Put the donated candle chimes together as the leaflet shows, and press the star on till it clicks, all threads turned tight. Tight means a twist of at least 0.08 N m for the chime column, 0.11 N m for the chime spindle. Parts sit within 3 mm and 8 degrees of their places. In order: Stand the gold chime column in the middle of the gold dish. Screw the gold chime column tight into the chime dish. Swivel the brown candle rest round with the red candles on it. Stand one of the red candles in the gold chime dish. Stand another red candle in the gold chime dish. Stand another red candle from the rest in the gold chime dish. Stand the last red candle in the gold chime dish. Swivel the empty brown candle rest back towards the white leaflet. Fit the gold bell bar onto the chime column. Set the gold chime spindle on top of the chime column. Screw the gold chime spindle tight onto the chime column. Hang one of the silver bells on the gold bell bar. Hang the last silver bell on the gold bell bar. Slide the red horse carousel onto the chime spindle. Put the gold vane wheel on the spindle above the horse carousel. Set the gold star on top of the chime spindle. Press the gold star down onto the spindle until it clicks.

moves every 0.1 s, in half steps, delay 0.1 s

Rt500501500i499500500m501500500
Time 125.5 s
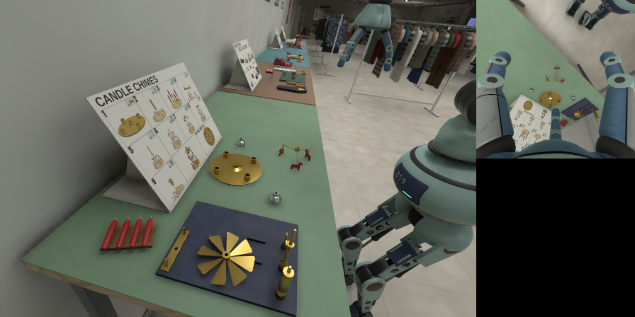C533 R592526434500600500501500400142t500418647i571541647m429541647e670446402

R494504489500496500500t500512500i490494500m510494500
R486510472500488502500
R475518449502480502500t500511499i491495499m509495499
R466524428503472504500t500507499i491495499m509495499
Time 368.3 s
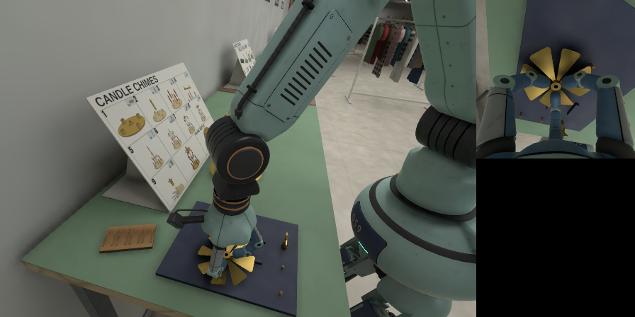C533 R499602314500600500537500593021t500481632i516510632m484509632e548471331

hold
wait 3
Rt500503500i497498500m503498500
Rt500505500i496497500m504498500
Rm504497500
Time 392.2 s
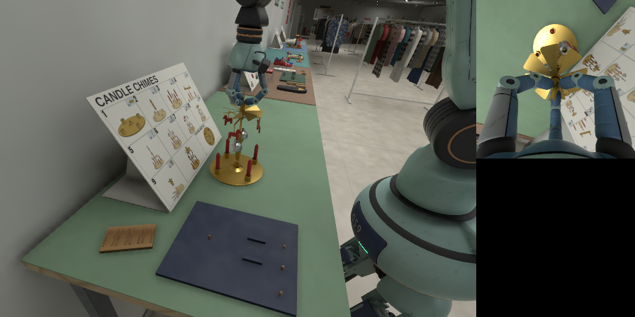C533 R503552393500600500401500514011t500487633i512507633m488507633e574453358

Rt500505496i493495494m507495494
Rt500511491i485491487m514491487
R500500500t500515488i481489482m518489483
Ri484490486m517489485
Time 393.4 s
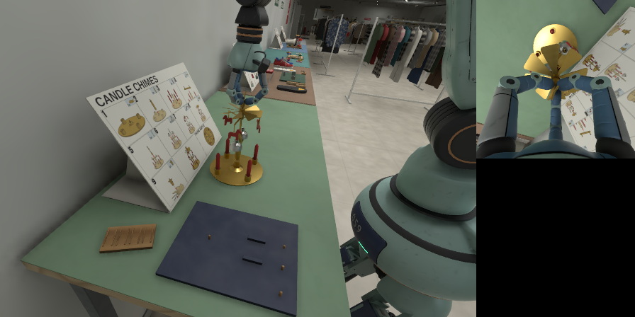C533 R504551393500600500401500514007t500488633i509506631m490506631e574453358

R500508500
R498508500t500515488i485490487m516489485
R498510498t500516486i483488484m518487483
R500512498t500518485i481487482m519486481
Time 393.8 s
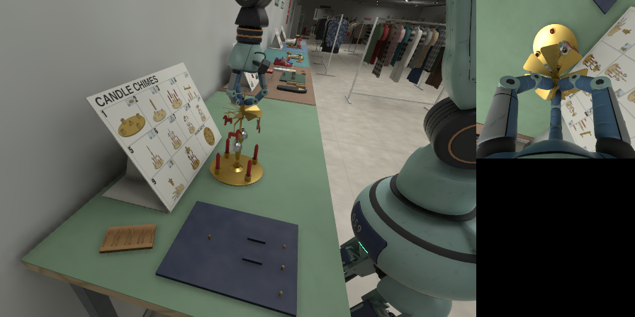C533 R503552393500600500401500514007t500488632i509506631m490506631e574453358

R500514500
hold
R498514500t500518485
hold
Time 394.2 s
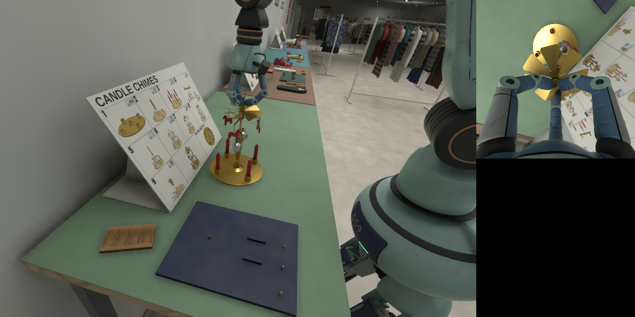C533 R503552393500600500401500514007t500488632i509506631m490506631e574453358

hold
R500516498
R500518498
Rt500517486i480488480m521487480
R498520500
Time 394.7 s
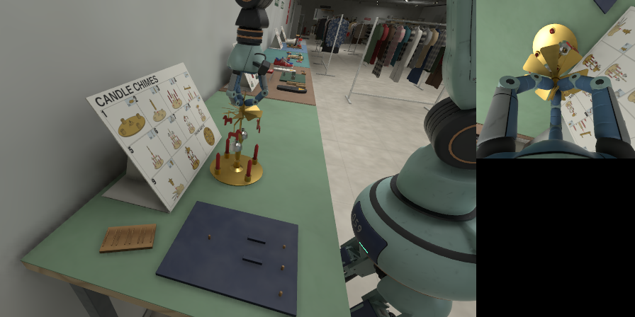C533 R503552393499600500401499514007t500488632i510506631m490506631e574453358

hold
hold
R500522498
R500524498
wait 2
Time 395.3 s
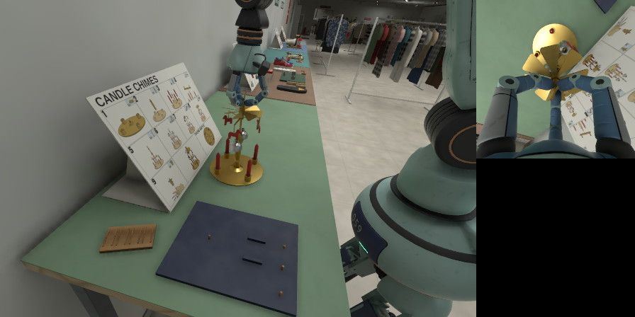C533 R503553393499600500401499514008t500487631i510506630m490506630e574453358

R498526500
R498528500
hold
R500528498
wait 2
R498522500
R498518500
R500512498
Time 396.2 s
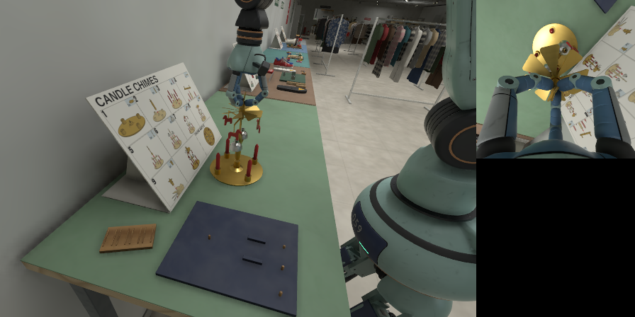C533 R503553393499600500401499514008t500487631i510506630m490506630e574454358

R500506498
R500502500
R500498500
hold
Rt500515489i483490485m517490485
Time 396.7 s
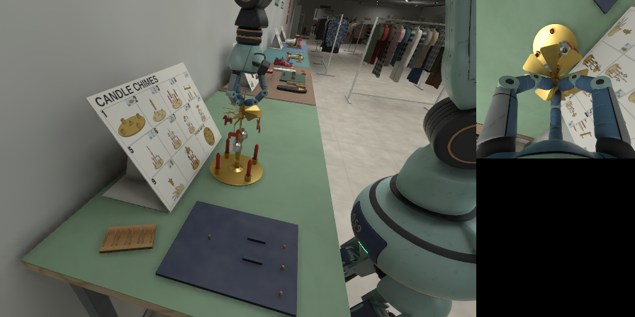C533 R503552393500600500401500514007t500487632i510506631m490506631e574454358

R500498498t500513490i485492487m515491487
hold
hold
Rt500515489i483490485m517490485
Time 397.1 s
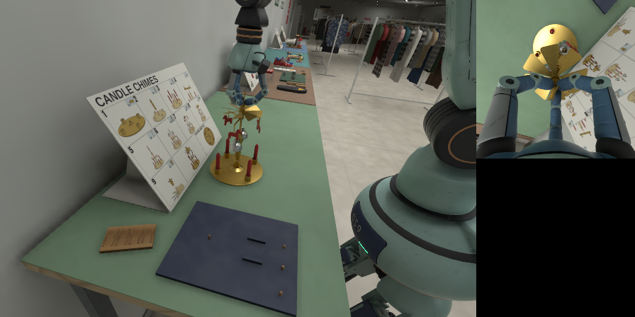C533 R503552392500600500401500514007t500488632i510506631m490506631e574453358

Rt500512491i486492488m514491488
Rt500504497i495497496m505497496
R500502500t500499500i501500500m499500500
Rt500497500i503502500m497502500
Rt500494500i505503500m495503500
Rt500491501i509505501m491505501
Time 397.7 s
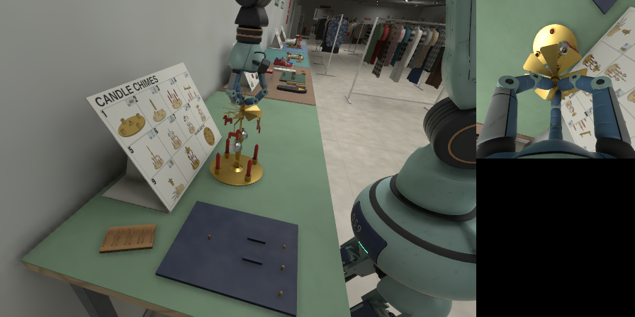C533 R503552392500600500401500514011t500486632i511507631m489507631e574453358

R500500500
Rt500497500i505502501m496502501
hold
hold
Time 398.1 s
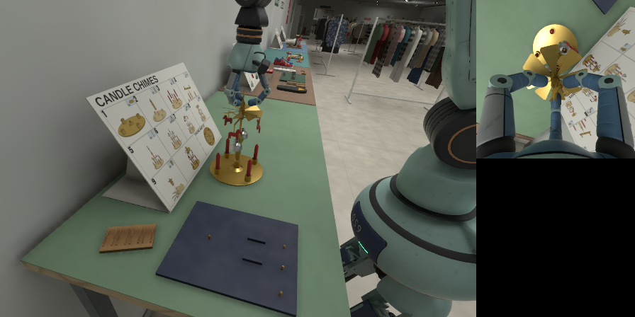C533 R503552392500600500401500514027t500478633i518511632m482511632e574453358

hold
Ri500500501
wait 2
R500498500500498500500t500505500i496498500m504497500
Ri495498500
Ri495498500
Rt500504500i495497500m504498500
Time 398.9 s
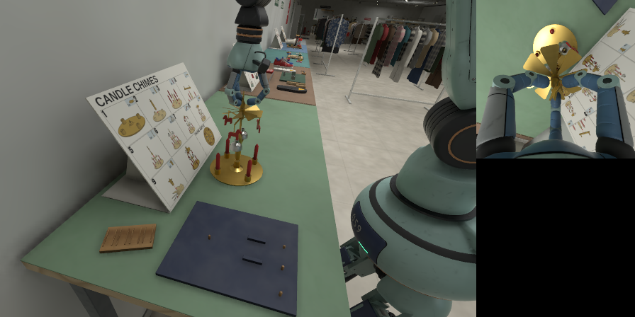C533 R503552392500600500401500513019t500483632i515509633m485509632e574453358

Ri496497500m504498501
Rt500504500i496497499m504498500
Rt500504500i495497500m504497500
Rt500504500i500499500m505497500
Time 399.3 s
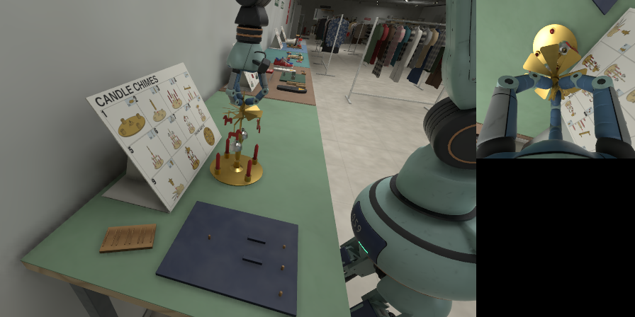C533 R503552392500600500401500513011t500486632i511507633m488507633e574453358

Rt500499500i501500500
Rm505496499
Rt500503498i496497497m504496496
Rt500510494i487493491m511493490
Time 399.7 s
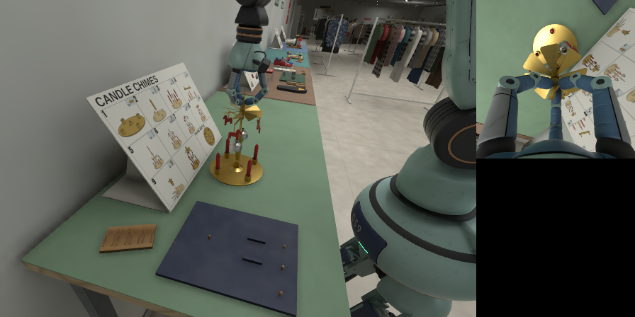C533 R503551393500600500401500513009t500486633i511507633m491506634e574453358

Rt500515489i481489484m517489482
Rt500517488i481488483m520487480
hold
hold
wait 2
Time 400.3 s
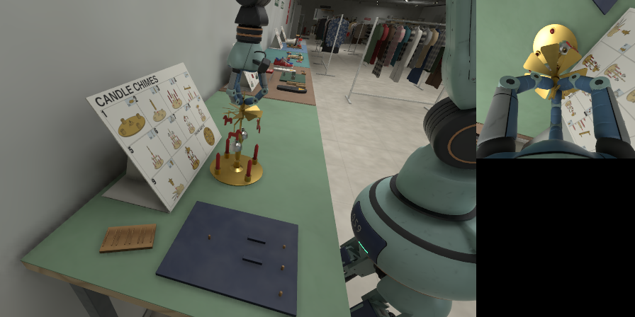C533 R503551393500600500401500513007t500487633i509506632m491506634e574453358

R500504498t500519485i479486479m522485476
R500506498i478486478m523485475
R500508500
R500510500t500519484m523484474
R500512498
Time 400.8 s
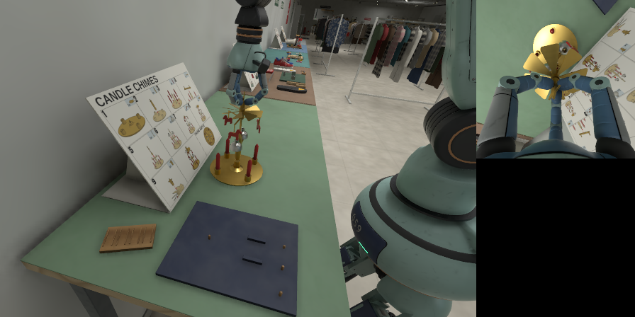C533 R503552393500600500401500513007t500488633i509506632m491507633e574453358

R500514498
R500516500
R500518500t500519485i477486477m523485475
hold
hold
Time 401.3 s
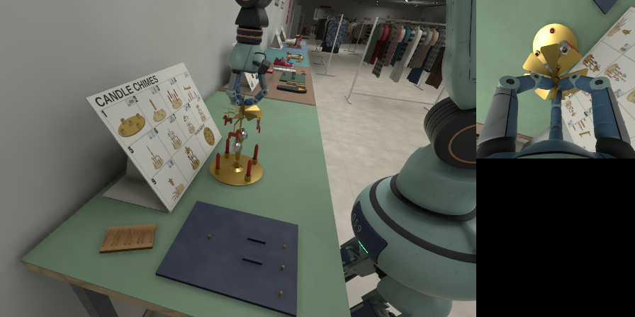C533 R503552393499600500401499513007t500488632i509507632m491507633e574453358

R500512498
R500506498
R500502498
R500498498
R500496498
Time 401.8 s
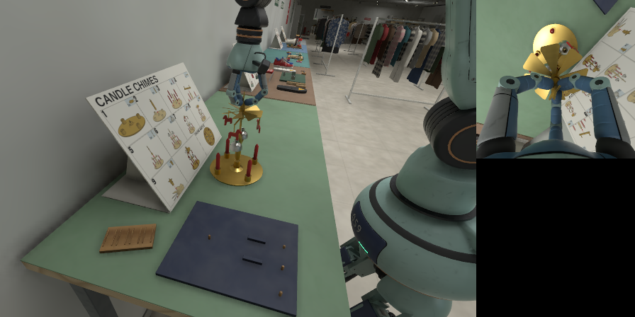C533 R503552393500600500401500513007t500488633i509506632m491507634e574453358

hold
hold
R500496498
R500494498
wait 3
R500498498t500510493i487492490m513491489
R500500498t500499500i499500500m501500500
Rt500498500i502501500m498501500
Rt500495500i504502500m496502500
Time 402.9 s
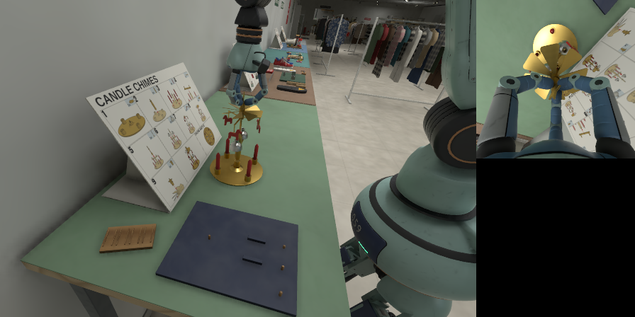C533 R503552393500600500401500513008t500487633i509507633m491507634e574453358

Rt500489500i510505500m489506499
Rt500490500i514506500m486507499
Ri510504500m491504499
Ri504502500
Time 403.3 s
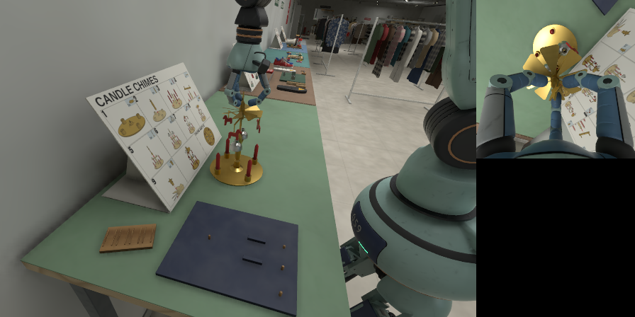C533 R503552392500600500401500513032t500476633i521512633m479513633e574453358

R500498500m500499500
R500480500i499500500
R502458502
R511440507i500499500
